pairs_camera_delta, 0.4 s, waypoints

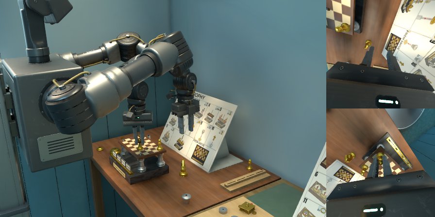R -92 129 1314, 5 95 30, -100 4 2, 13. L 96 88 1391, 5 95 30, 83 -21 52, 37. Base. Camera 674, -4 -95 -30

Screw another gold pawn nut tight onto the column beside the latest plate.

R: position x=+0 y=+2 z=+1 rotation rx=+0.1 ry=-0.6 rz=-0.2 grip=-13 | L: position x=+1 y=+1 z=-1 rotation rx=+0.1 ry=+0.0 rz=-0.2 | base forward=-1 left=+0 turn_left=+0.0
